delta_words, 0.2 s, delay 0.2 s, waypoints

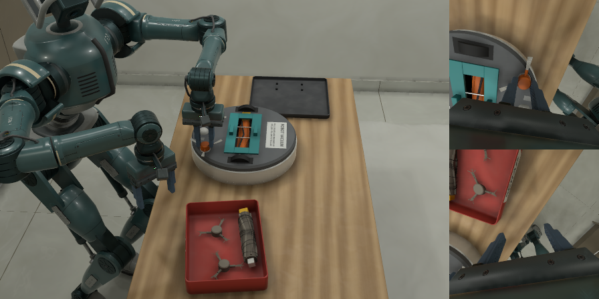R -195 914 986, 0 100 0, -78 0 -62, 80. L -82 939 1233, 0 100 0, -99 0 12, 26. Base. Camera 1036, -2 62 79, 100 3 0

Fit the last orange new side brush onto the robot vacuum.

R right 1 tipaway 0 L down 20 tipaway 1 close 26 B500500500
